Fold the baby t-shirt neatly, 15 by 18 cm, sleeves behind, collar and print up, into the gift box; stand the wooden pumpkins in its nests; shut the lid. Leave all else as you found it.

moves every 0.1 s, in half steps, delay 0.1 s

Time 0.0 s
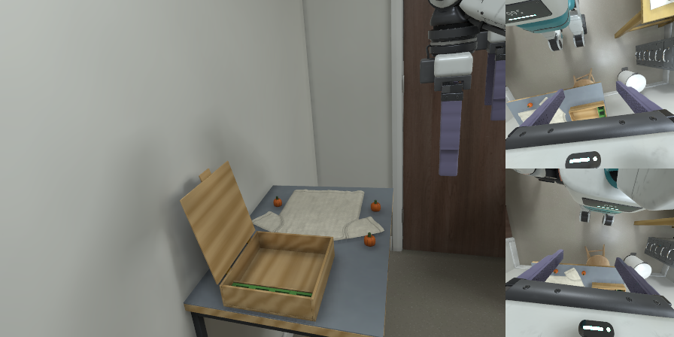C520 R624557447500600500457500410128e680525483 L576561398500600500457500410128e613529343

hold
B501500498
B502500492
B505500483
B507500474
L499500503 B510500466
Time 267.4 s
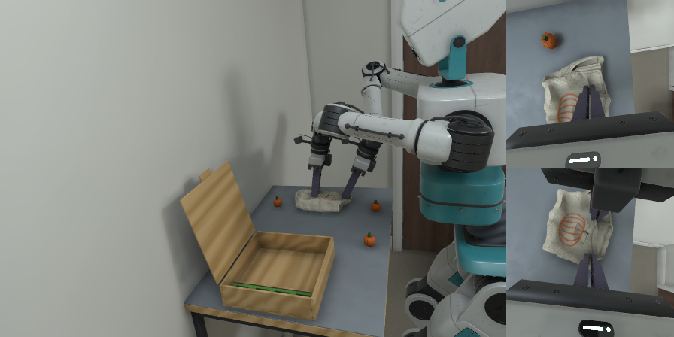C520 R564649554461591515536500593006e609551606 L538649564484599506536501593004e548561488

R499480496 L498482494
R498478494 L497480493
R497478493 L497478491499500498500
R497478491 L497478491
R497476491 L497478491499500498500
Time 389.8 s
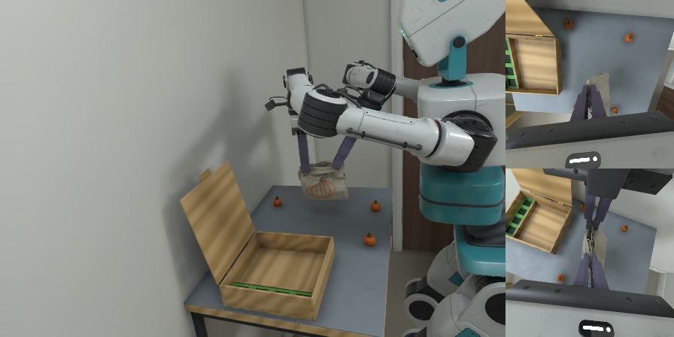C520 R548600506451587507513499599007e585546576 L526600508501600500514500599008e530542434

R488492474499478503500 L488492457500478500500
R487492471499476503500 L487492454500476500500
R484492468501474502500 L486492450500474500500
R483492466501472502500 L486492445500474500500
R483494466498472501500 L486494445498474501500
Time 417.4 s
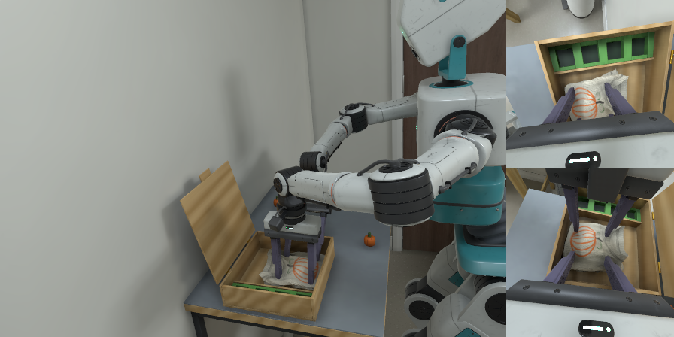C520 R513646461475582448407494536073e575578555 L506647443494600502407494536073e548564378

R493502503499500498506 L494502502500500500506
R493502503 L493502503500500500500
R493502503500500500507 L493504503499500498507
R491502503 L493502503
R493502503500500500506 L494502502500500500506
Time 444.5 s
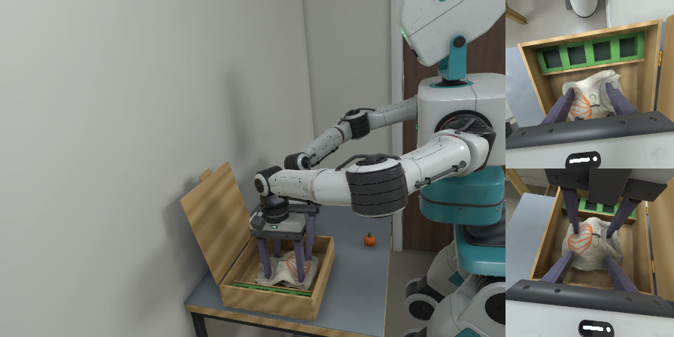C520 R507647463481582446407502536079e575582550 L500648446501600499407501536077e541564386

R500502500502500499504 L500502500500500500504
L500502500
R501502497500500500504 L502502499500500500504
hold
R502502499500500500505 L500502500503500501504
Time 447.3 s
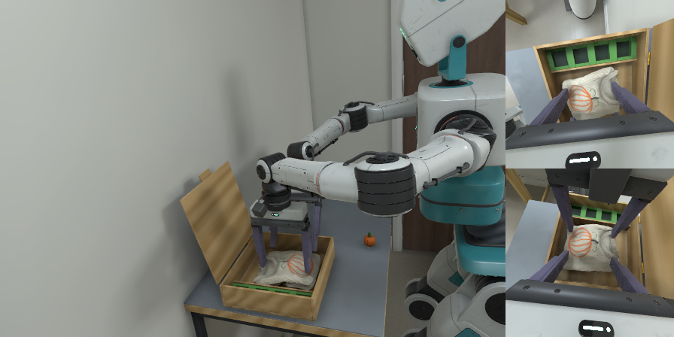C520 R509638463478582447407499536103e575576553 L501639445499600500407499536105e544562383

R498492501500500500500 L498492501
R500494500501500502486 L498496501500500500481
R498496501 L498496501
R498498501500500500479 L497496499501500502476
R498498501
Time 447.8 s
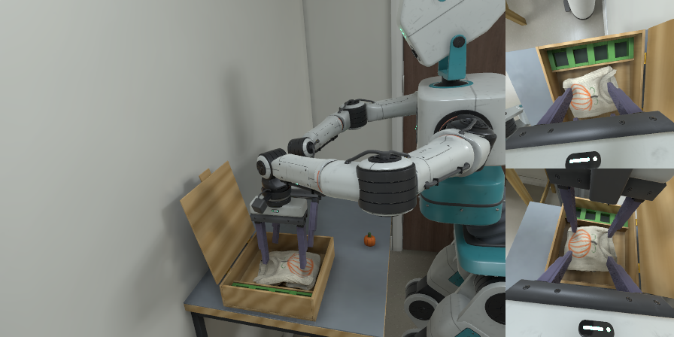C520 R508635463477582448407498537086e575574553 L501636445498600501407498536086e544562382

R498498501501500502473 L498498501500500500473
R498498501 L496498501
R496498501500500500466 L496498501501500502465
R496500501500500500500 L496500500
R498500501 L496500500
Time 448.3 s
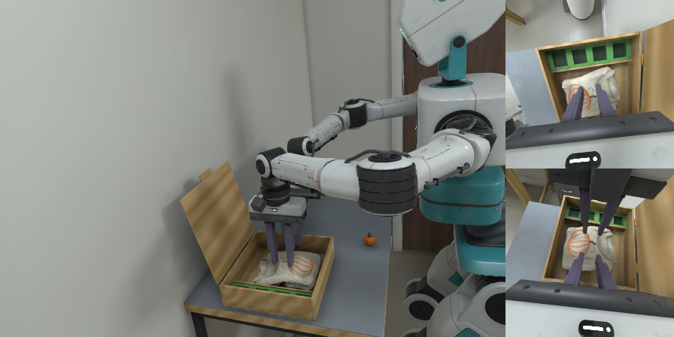C520 R507635463477582448407497537018e575574553 L500636445497600501407497536019e544561382

R498500501
hold
hold
R500508500 L499508498
R498514501498498501500 L499514498499500498500
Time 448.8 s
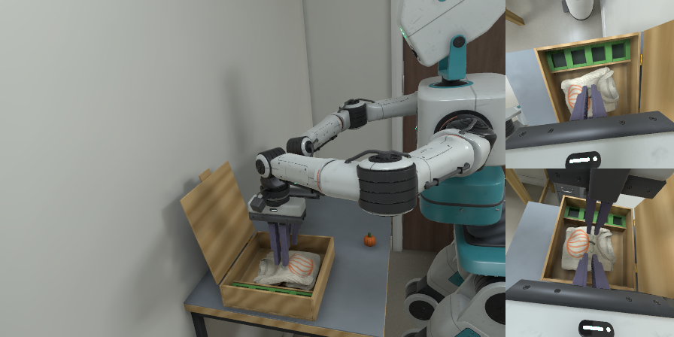C520 R507635463477582448407497536010e575574553 L500636445497600501407497536009e544561382

R498518501 L499516498
R498516501 L499518498
R500516500 L499518496497500499500
R502518499499500498500 L499516496
R500518500 L499516498
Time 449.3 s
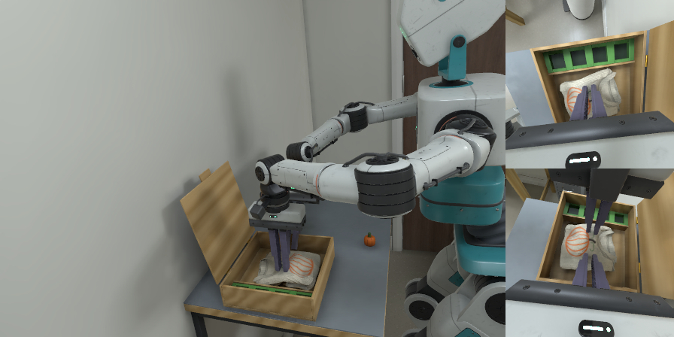C520 R507639463477582447407497536010e575577553 L500640444498600500407498536009e544563383

R500516500499500498500 L501518497
R500516500 L501518497499500498500
R500516500499500498500 L499516498
R498516501499500498497 L497516499
R500514500 L499516498499500498500
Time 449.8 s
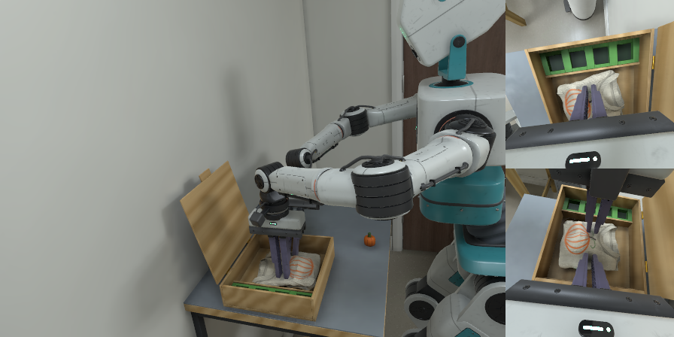C520 R507644464479582446407499536010e575580552 L500645444499600500407499536009e543564384

R500510500 L499512498
R500504500
R500500500500500500506
hold
hold
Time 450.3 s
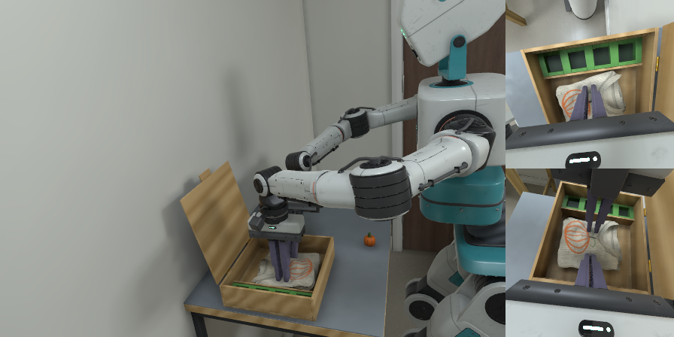C520 R507646464479582446407500536004e575581551 L499647444500600499407500536009e542564384

hold
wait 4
R499502498
R499506496 L500504500
R499508496 L499506498
R499508496
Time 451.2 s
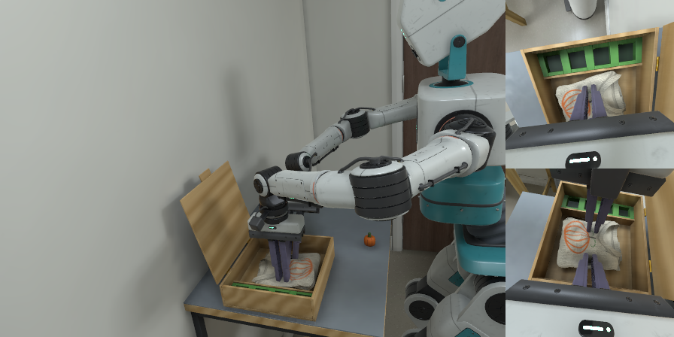C520 R507646463479582446407500536009e575581551 L499647444500600499407500536009e542564384

R499508496 L500506500
hold
R499506498 L499506498
R497508499 L499508498
hold
hold
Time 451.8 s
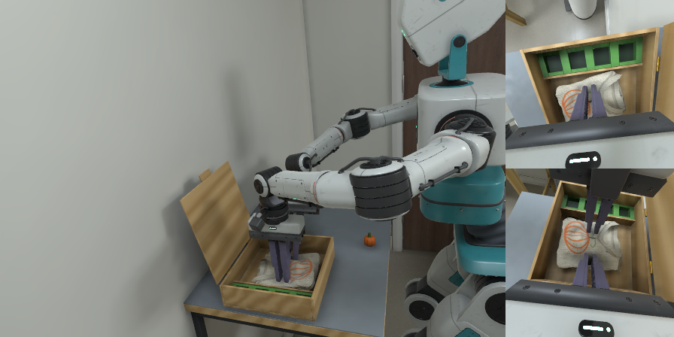C520 R507647463479581446407499536009e575582550 L499647444500600499407500536009e542565384

R497508499 L497508499
R496508500 L496508500
R492508501 L494508502
R491508503 L493508503
R491508503 L490508502
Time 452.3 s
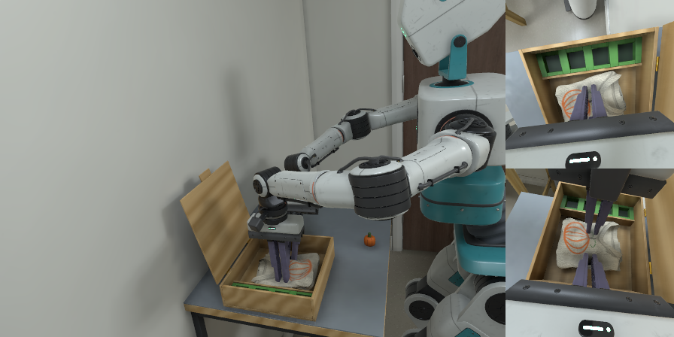C520 R506647463479581446407500536009e575582549 L499647444500600499407500536009e542565385

R491508503 L490508502
R491510503 L491508503
R491510503 L493508503
R491510503 L492508501
R491510503 L490508502
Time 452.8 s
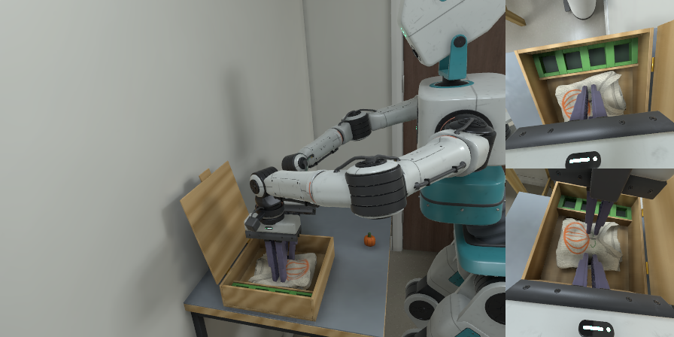C520 R504647463479581446406500535009e575582548 L497647444500600499407501536009e541564386

R491510505 L491508503
R491510505 L491508503
R489510506 L490508502
R489510506 L490510502
R491512503 L493510503
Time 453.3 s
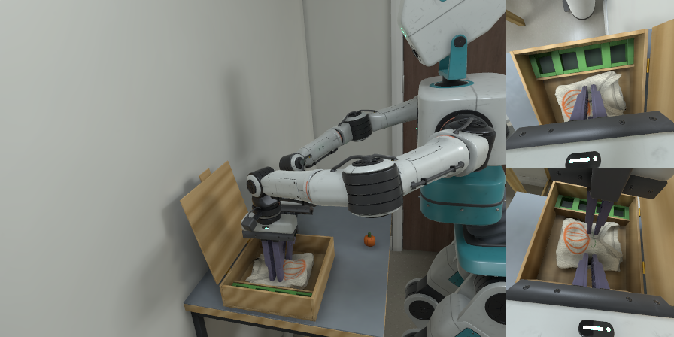C520 R502647464479581445407500535009e575583546 L495647445500600499407501536009e540564388

R491512503 L493508503
R489510506 L490508502
R489510506 L490510502
R489512506 L491510503
R491512505 L491510503
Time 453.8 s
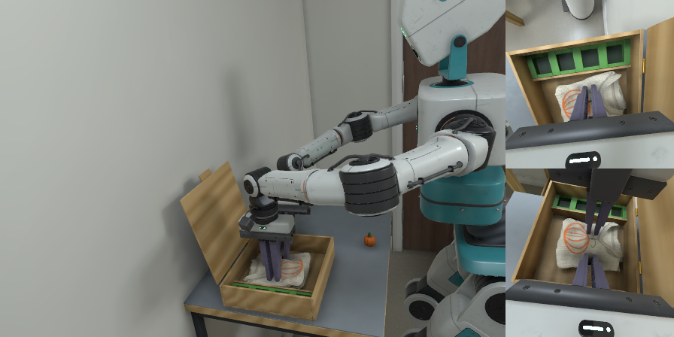C520 R500647464479581445406500535009e575583544 L494647446500600499407501536009e539565389

R494512502 L492510501
R498502501500500500500 L498502501500500500500
hold
R498502501500500500500 L498502501500500500500
hold
hold
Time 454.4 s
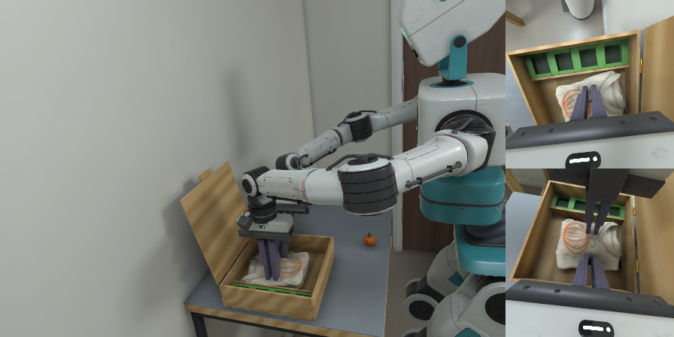C520 R499646465479581445407500536009e575583544 L493647446501600499407501536009e539564390

L500506500
hold
hold
R501502502501500502500 L499498498
R503498503501500504500 L499490498
R505492507500500506500 L500484500
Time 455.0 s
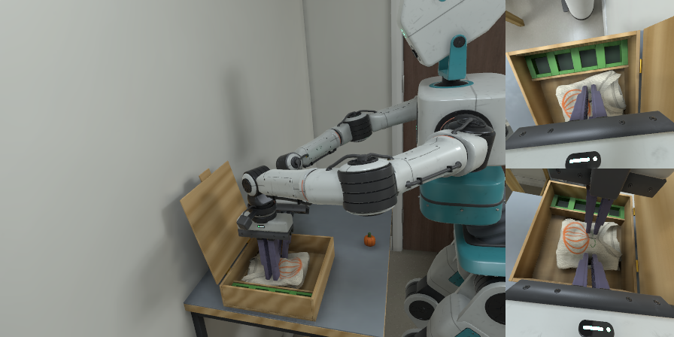C520 R500646465478581445407499536009e575583545 L493646446500600499407501536009e539564389

R507488506501500508500 L500482500
R509482507503500507500 L500482500
R511476507502500506500 L500482500503500501500
R512472508502500506500 L500484500
R512468510503500507500 L500486500
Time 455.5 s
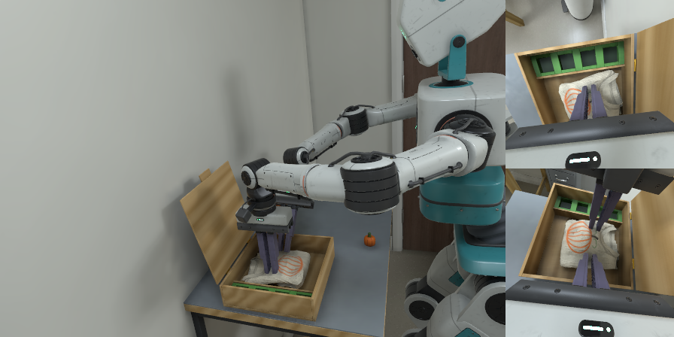C520 R502641467472580447407492536009e575579553 L493641446500600500407500536009e540563388

R512468510502500506500 L501488502
R512470510 L501490502500500500505
R513474512501500502500 L499492503
R513476512 L499490503500500500504
R514478514 L499490503
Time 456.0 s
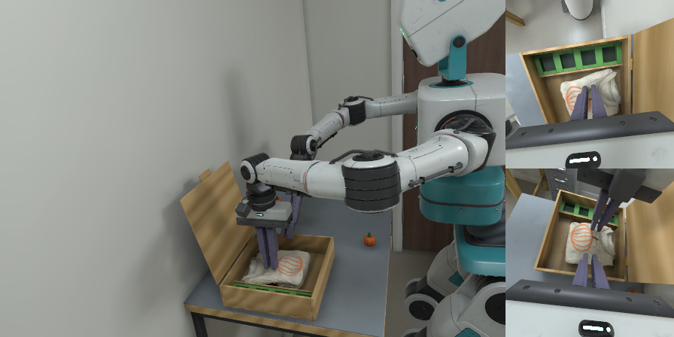C520 R506633470469580448408487536009e576573561 L493638446500600500407500536010e540562388

R514478514 L500490504501500502500
R514480514 L500492504501500502503
R514480516501500497500 L500492504501498502506
R515480518 L500492506
R515480518 L500492506500500500504
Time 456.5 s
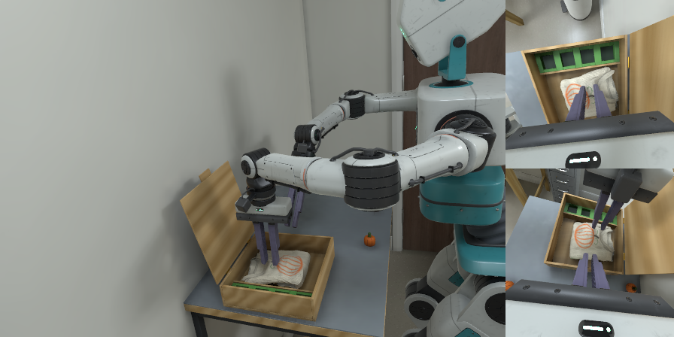C520 R509627474469580448408488536009e577569567 L493636448499600501406498535019e540562388

R515482518502500499500 L499494509
R515484518504500499500 L499496509501500502504
R515484518 L500496506
R516484520501500497500 L500496506501500502505
R517484522501500497500 L499496509
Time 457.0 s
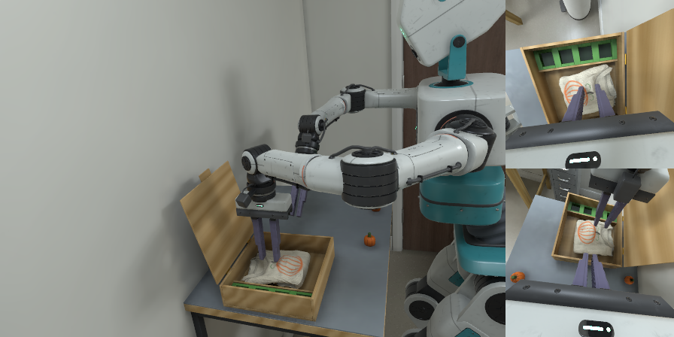C520 R514622480470581450408488536009e579565572 L493634450498600501407497535032e539561389

R517486522503500497500 L498498511
R517488522
R519490523504500499500
R518490525503500497500
R518492525503500497500
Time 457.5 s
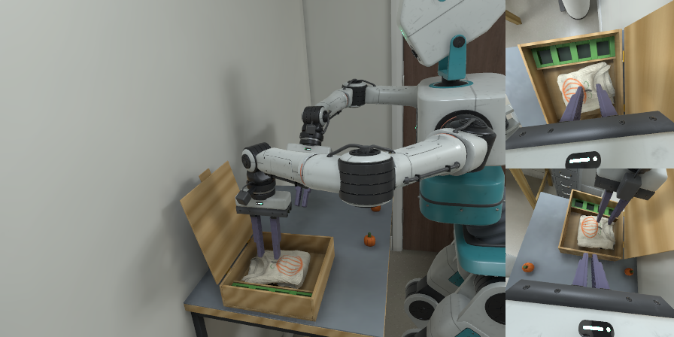C520 R519618486471583452407489536009e582561578 L492634451497600501407497536032e539561390

R513494517
R505498507
hold
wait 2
L499504503498502501500
L493510505
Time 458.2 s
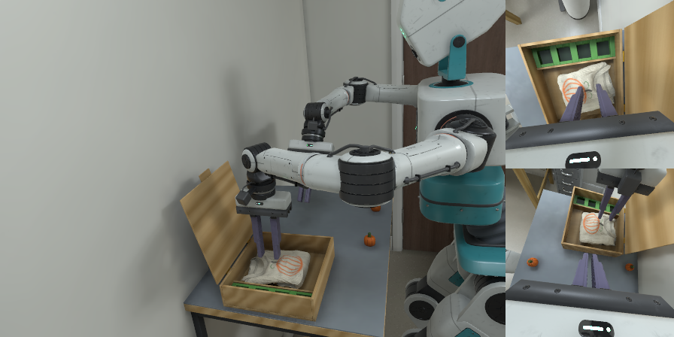C520 R521617489472584453407489536009e584560581 L492634451497600501407497536032e539561390

L489514506
L489516504499500498500
L489516506
L491514505499500498500
L493514503
